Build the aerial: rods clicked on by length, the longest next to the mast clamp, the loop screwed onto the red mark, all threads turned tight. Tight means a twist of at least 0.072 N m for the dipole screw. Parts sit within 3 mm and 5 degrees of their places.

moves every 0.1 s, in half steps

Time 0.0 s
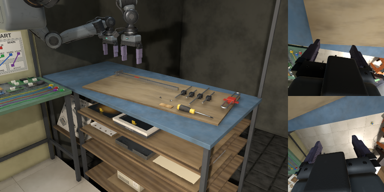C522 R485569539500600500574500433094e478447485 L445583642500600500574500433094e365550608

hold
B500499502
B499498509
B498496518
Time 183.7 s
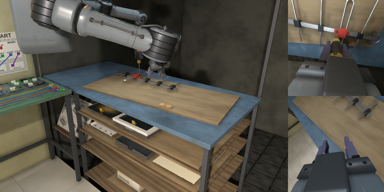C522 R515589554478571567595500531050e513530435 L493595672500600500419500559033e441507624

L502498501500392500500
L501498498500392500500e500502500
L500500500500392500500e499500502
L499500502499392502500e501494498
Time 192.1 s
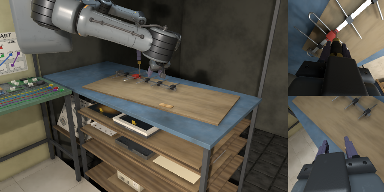C522 R515589554478571567595500531050e513530435 L493596672501600500481500402033e439504625

L499504502500608500500
L498504499502608501500e502506497
L498504499502608501500
L497504500500608500500e502500501
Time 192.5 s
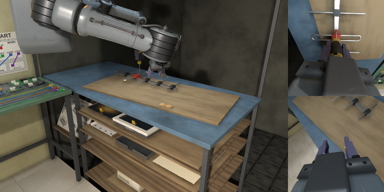C522 R515589554478571567595500531050e513530435 L494596672500600500415500447033e440504625

L497504500500608500500
L498504499502608501500e502506497
L498504499502608501500
L500504500500608500500e505504496
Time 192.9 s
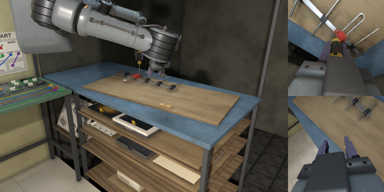C522 R515589554478571567595500531050e513530435 L494596672500600500403500526033e440504625

L497504500500608500500e501504498
L498504499502606501500
L498504499500606500500e502500501
L498504499500608500500e501504498
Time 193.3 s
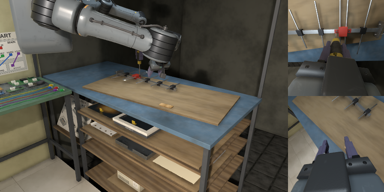C522 R515589554478571567595500531050e513530435 L494596672500600499444501583033e440504624

L498504499501606498500e496506502
L497504500501606498500
L497502500500596500500e499500502
L500496500500546500500
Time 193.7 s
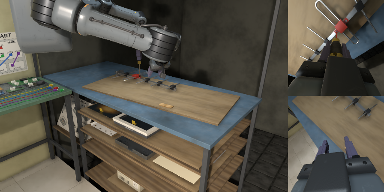C522 R515590554478571567595500531050e513530435 L494596672500600499528500596033e440504625

L500488500502488501500
L500488500502438501500
L502494501500406500500
L500500500500394500500
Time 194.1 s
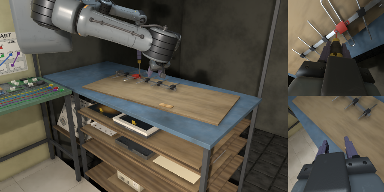C522 R515589554478571567595500531050e513530435 L494595672500600500490500599033e440505624

L500500500500392500500
L499500502500392500500e504510498
L499500502500392500500e503502500
L502500501500392500500e503500500
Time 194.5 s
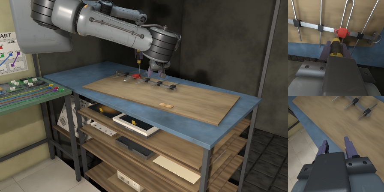C522 R515589554478571567595500531050e513529435 L493595672500600500419500559033e441507624

L500500500500392500500e502500501
L499498502499392502500e501496498
L499498502500390500500
L498500499502392501500e499504502
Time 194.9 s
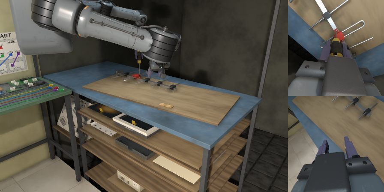C522 R515590554478571567595500531050e513530435 L494595672500600500402500480033e440507624

L497498500499392502500e505496496
L501500498500392500500
L498500499500392500500e495502504
L497500500500390500500e499498502
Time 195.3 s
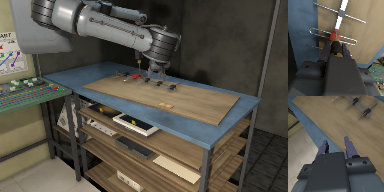C522 R515589554478571567595500531050e513530435 L493595672500600500449500414033e440507624

L500500500500392500500e500500500
L501500498500392500500e499500502
L500500500499392502500e500496500
L500498500499392502500
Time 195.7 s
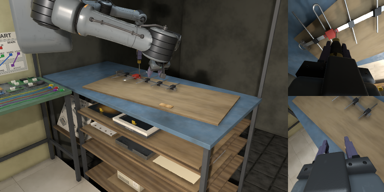C522 R515590554478571567595500531050e513530435 L493595672500600500519500402033e440507624

L498498499500390500500e498502503
L500498500500390500500e497492500
L500502500500396500500
L501508498500422500500e500506500
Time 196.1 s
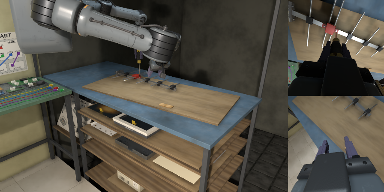C522 R515590554478571567595500531050e513530435 L493595672500600500590500456033e440507624

L500514500500452500500e502508497
L502510501500476500500e505506496
hold
hold
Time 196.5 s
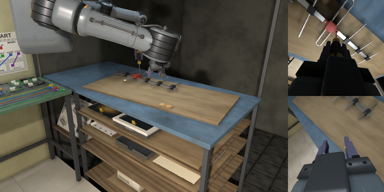C522 R515589554478571567595500531050e513530435 L493596672500600499598500478033e441508624

L498504499
hold
hold
L500506500502544501500
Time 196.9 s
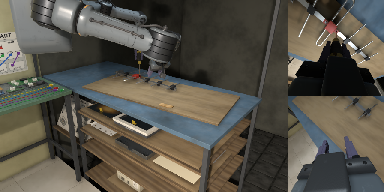C522 R515589554478571567595500531050e513530435 L493596672500600499598499479033e440508624

L500508500502588501500
L499508502500604500500
L497508500501604498500
L497508500501604498500
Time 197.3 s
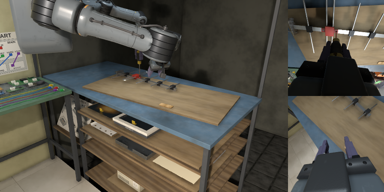C522 R515589554478571567595500531050e513530435 L493596672500600499560499420033e440506624

L497508500500604500500
L500508500502606501500e504498498
L498508499503598500500e500506500
L497508500503562500500e499508502
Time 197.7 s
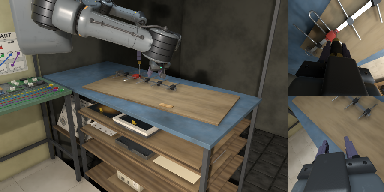C522 R515589554478571567595500531050e513530435 L493596672500600500488500401033e440505624

Le498504503
hold
L497508500502502501500
hold
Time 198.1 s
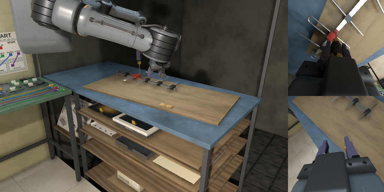C522 R515589554478571567595500531050e513530435 L493596672500600499479499402033e440505624

hold
L497508500502548501500
L497508500502594501500e500500497
L497508500503608500500e499504502
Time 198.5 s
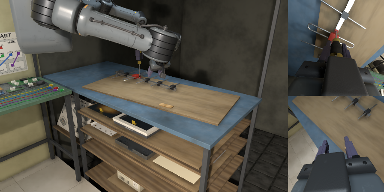C522 R515589554478571567595500531050e513530435 L493596672500600499447499415033e440505624

L497508500503602500500e499504502
L499508502500564500500
L499508502502524501500
hold
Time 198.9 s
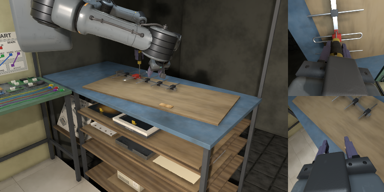C522 R515590554478571567595500531050e513529436 L494596672500600499414500450033e441505624

hold
L499508502502546501500
L499508502502584501500
L497508500503562500500e495502504
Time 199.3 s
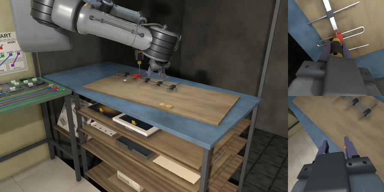C522 R515589554478571567595500531050e513529435 L494596673500600499402500479033e441504624

L497508500503524500500e494502505
Le498504503
hold
hold
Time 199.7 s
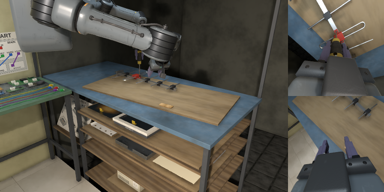C522 R515589554478571567595500531050e513529435 L494596672500600499401500488033e441504624

L497508500502548501500
L499508502503586500500e499504502
L497508500503564500500e499508502
L497508500502526501500e500502500
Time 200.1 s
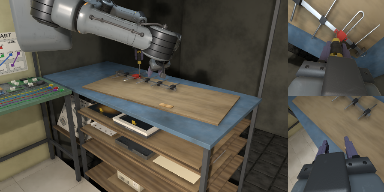C522 R515589554478571567595500531050e513528436 L494596672500600500403500526033e441505624

hold
hold
hold
L497504500502498501500
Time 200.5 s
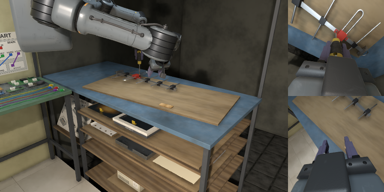C522 R515589554478571567595500531050e513529435 L494596672500600499404500528033e441504624

L497496500502492501500
L497478500502490501500
L499458502500490500500
L502456501500494500500
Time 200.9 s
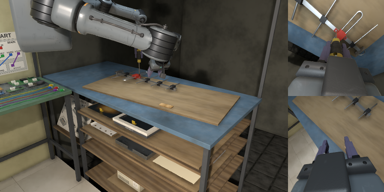C522 R515589554478571567595500531050e513529435 L493592673500600500402500521033e440502625

L501466498
L498482499
hold
L500500500
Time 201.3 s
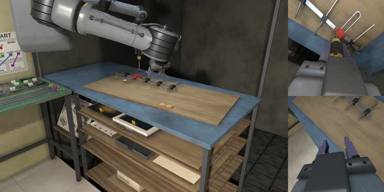C522 R515589554478571567595500531050e513529435 L493587673500600500402500520033e439499625

hold
hold
hold
B500499505
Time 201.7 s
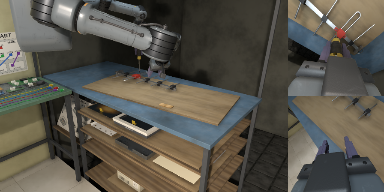C522 R515589554478571567595500531050e513529435 L493587672500600500402500520033e439499625

L500500500500498500500 B502495517
B505489534
B507484549
B508481559
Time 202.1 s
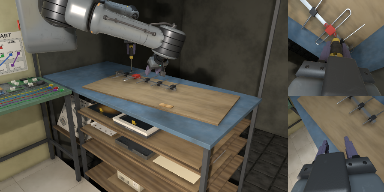C522 R511589563470571564591500542050e521529443 L475587678500600500400500508033e429499624

B508480562
B508481559
B507484549
B505489534
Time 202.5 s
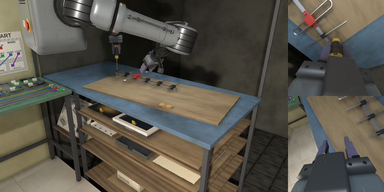C522 R503589573460571558582500557050e534529458 L449587681500600500400500491033e411499620

B502495516
hold
hold
hold
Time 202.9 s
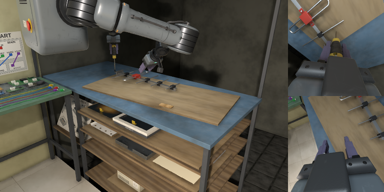C522 R502589574459571558581500558050e536529460 L447587681500600500401500489033e409499619

hold
hold
L509502482497498498500
L520504457494494495500
R501500498 L532506432488490493500
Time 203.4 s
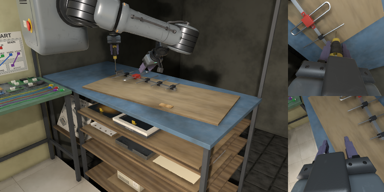C522 R502589574459571558581500558050e536529460 L449588676501600498401501487033e406498620

L543506412483486489500
L548508401481486488500
L548508401480486490500
L550508399480484490500
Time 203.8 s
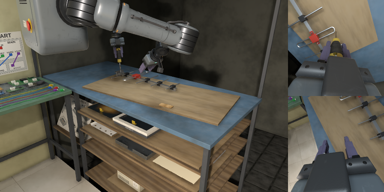C522 R502589574459571558581500558050e536529460 L459590656510598486403506476033e397500622

R500500500 L550508399480484490500
L547510400477486490500
L550508399477486490500
L550508399479486491500
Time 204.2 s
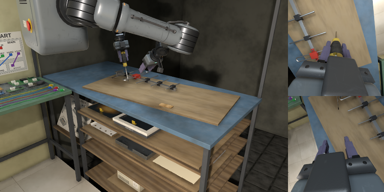C522 R502589574459571558581500558050e536529460 L470592634520594473407509464033e393504622

L550508399479486491500
L550508399478486493500e500520500
L548508401478486493500
L548506401478488493500
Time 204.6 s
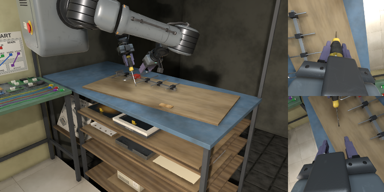C522 R502590574459571558581500558050e536530460 L481593612528588461412507453033e392509622

L550506399478488493500
L550508399476488495500
L547508405476488495500
L537506425481490495500
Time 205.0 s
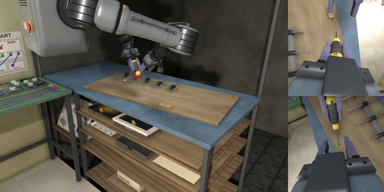C522 R502589574459571558581500558050e536530460 L492595590536579450417502444033e395517621

L525504451488494496500e508514496
L511500476494498498500
L503500492
hold
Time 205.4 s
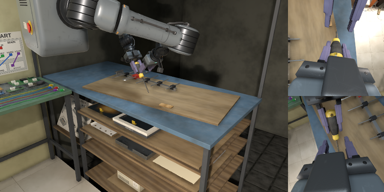C522 R502589574459571558581500558050e536530460 L495595583539575446419500442033e397519620

hold
R494510508
R487522517
R476536527
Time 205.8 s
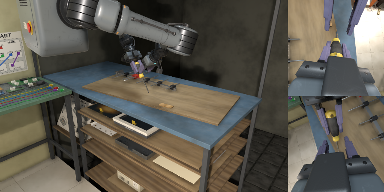C522 R501592576459571558581500558050e535531462 L496595583538575446419500442033e397519620

R474542533
R478536529
R484526521
R493514510
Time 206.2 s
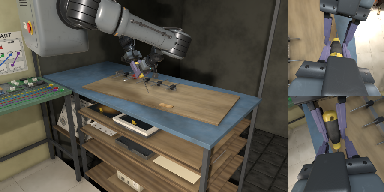C522 R496600582459571558581500558050e531535469 L495595583538575446419500442033e397519620

hold
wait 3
R500500500500500500460
R500500500500500500460
R500500500500500500460
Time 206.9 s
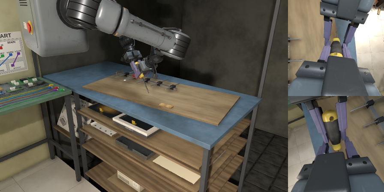C522 R496600582459571558581500558050e530535469 L495595583539575446419500442033e397519620

hold
R500500500500500500464
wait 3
L500500500500500500517
hold
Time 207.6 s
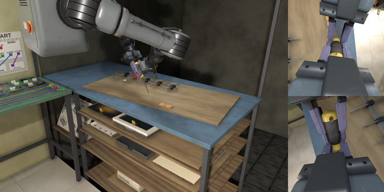C522 R496600582459571558582500558028e530535469 L495595583538575446419500442033e397519620

hold
hold
hold
hold
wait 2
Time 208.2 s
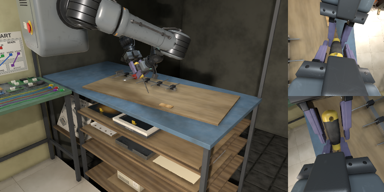C522 R496600582459571558581500558028e530535469 L495595583538575446419500442050e397519620

L493484512
L483464525
L473444542
R505502496498498499500 L464432550
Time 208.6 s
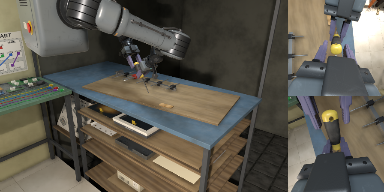C522 R496600582459571558581500558028e530535469 L491586590539575446419500442050e392515621

R522510484495496494500 L469440544500500500500
R544518469491496488500 L480458530
R566526450485494483500 L490480513
R582532439480492480500
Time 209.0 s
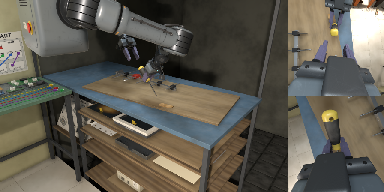C522 R507605574464579549579497562028e532532467 L487578595539575446419500442050e386511622

R586536437481490478500e516462495
R586536437481488478500e512464497
R587534436479490479500
R587534436479490479500
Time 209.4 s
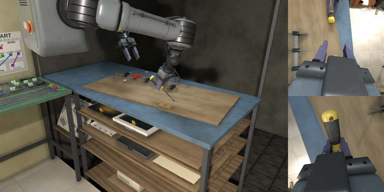C522 R526613560475591534573494568028e535525466 L487578595539575446419500442050e386510622

R584536436479488479500
R586534435477488480500
R587534436477488480500
R586532437479488481500
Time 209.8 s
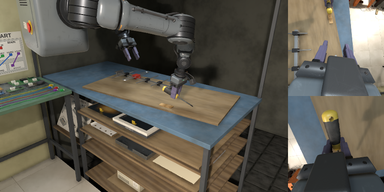C522 R546621546487598517565495576028e535522469 L487578595539575446419500442050e386510622

R584532436479490481500
R583534438479490481500
R570538448481490485500
R552542462486492489500
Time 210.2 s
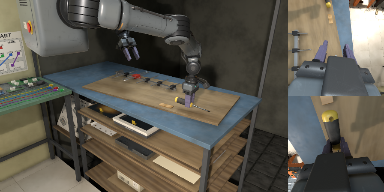C522 R563629533498600502559500581028e532523475 L487578595539575446419500442050e386510622

R527544481490496493500
R508540493
R500528500
R500518500
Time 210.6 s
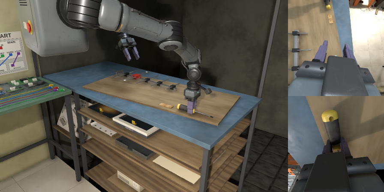C522 R565636531500600499558501582028e527529480 L487578595539575446419500442050e386510622

hold
R499502502
hold
hold
R499502502500500500524
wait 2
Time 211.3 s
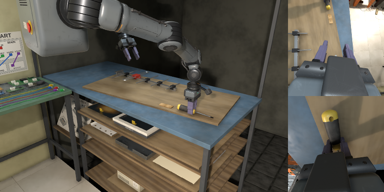C522 R565637531500600499558501582028e526530481 L487578595539575446419500442050e386510622

hold
hold
hold
hold
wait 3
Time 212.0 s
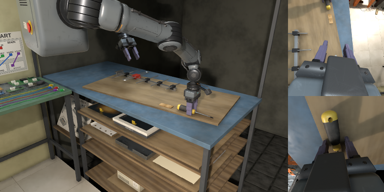C522 R565637532500600499558501582052e526530481 L487578595539575446419500442050e386510622

R500482500
R500462500
R503434500e533446470
R502414501
